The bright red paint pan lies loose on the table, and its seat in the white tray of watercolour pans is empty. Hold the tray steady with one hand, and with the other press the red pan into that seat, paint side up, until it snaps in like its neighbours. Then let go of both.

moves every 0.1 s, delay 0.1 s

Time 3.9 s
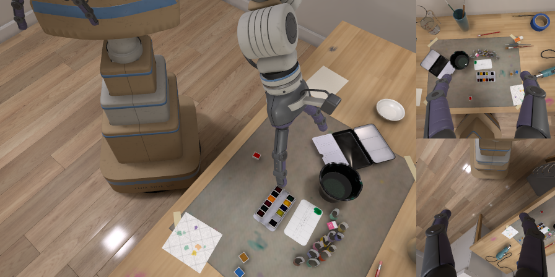C559 R423613387500600500600500509126t500426646i500574647e374547418 L545631318539587468436500423126t500575646i500426647e504578399

R499523501e501525492 L498522503e500524497
R499520502e502523495 L499519502e501522498
R499520502e502523496 L499519502e502522498
R498520501e502523495 L498520502e501523497
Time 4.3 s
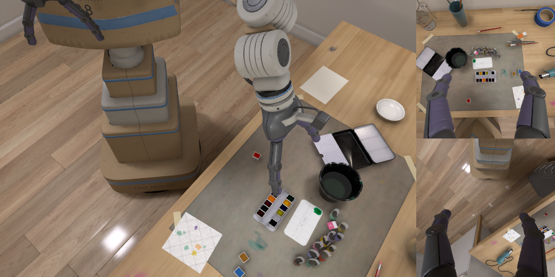C559 R423623387500600500600500509126t500426646i500574647e374557415 L545640318539587468436500423126t500575646i500426647e503587399

R499520501e501523494 L499520502e501522497
R499520501e501523494 L499519503e501522497
R499519502e502522496 L499518503e501521498
R498520502e501523495 L498520502e501522497
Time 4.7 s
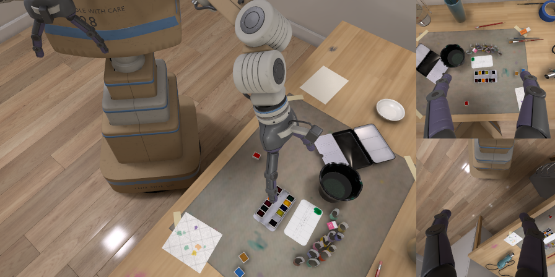C559 R423631387500600500600500509126t500426646i500574647e373567413 L545648318539587468436500423126t500575646i500426647e502595398

R498519501e501522496 L498519502e501522497
R498519501e501522496 L499519502501500500500e501522497
R499520501e501522496 L499520502e501521497
R499521501e501522496 L499520502e500522497
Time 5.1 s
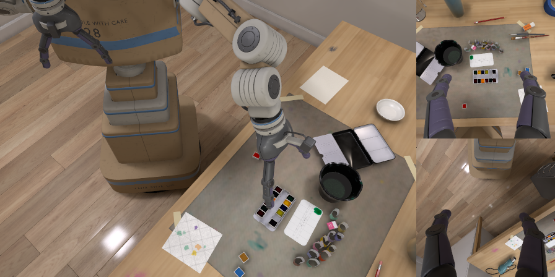C559 R423639387500600500600500509126t500426646i500574647e373576412 L545657318538587469436501423126t500575646i500426647e501604397

R499521501e500522496 L498520502e499523496
R498520502e500521496 L499519502e499523496
R499519502e501521497 L499518502e499522496
R499519501501500500500e501522497 L499519502e499523496
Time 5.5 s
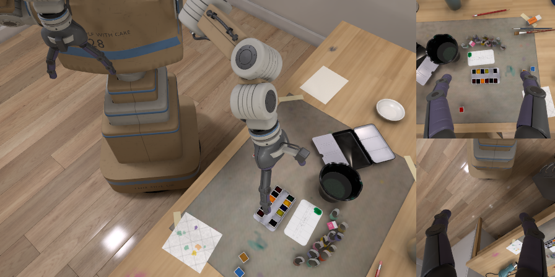C559 R422649387500600500600500509126t500426646i500574647e372585410 L545666318539587469436501423126t500575646i500426647e499612396

R499521501e500522496 L498520502e499524496
R499521501e499522495 L499520502e499523496
R499520501e499522495 L499519502e498523496
R499518501e500521496 L499517502e499522496
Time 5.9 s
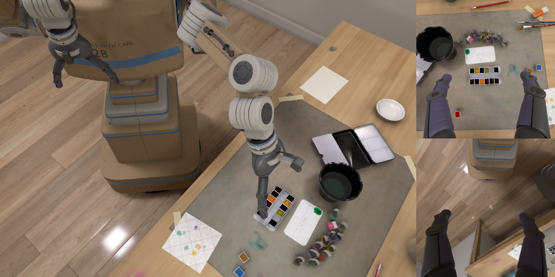C559 R423659387500600501600500509126t500426646i500574647e372594409 L545677318539587469436501423126t500575646i500426647e497621395

R499519502e499521496 L498518502e498522496
R498520502e499522496 L499520502e498523495
R498519501e499522496 L499519502e499523495
R499519501e499521496 L499517502e498523495
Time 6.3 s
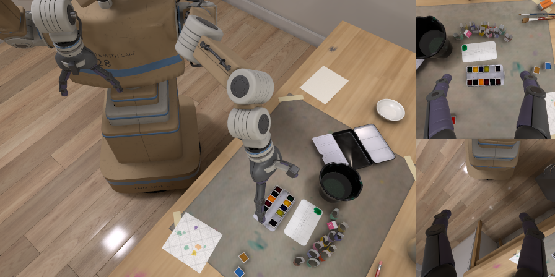C559 R422667387500600501600500509126t500426646i500574647e371602408 L545685318538587469436501423126t500575646i500426647e495629393

R499519502e499521496 L499517502e498523495
R499516502499500500500e500520498 L499516502e499522495
R499512501e502518501 L499512502500500500500e501520496
R499508501e502513501 L499506502499500500500e501514497
